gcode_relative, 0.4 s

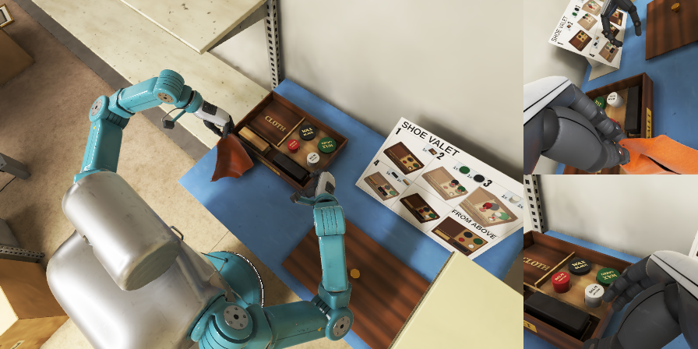R 536 -159 182, 0 56 -83, 100 -1 0, 47, tips 15 16 125, 21 78 125, 4 78 126. L 497 143 255, 0 0 -100, -51 86 0, 0, tips 14 -36 126, 21 -51 126, 4 -50 127. Base. Camera 249 -313 987, 26 33 -91, 61 -78 -11

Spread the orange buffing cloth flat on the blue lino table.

T1 G91 G1 X0.0 Y0.0 Z0.0 A0.0 B0.0 C0.0 S46.7
T2 G91 G1 X-5.4 Y-12.6 Z36.8 A-0.2 B-0.1 C16.0 S0.0
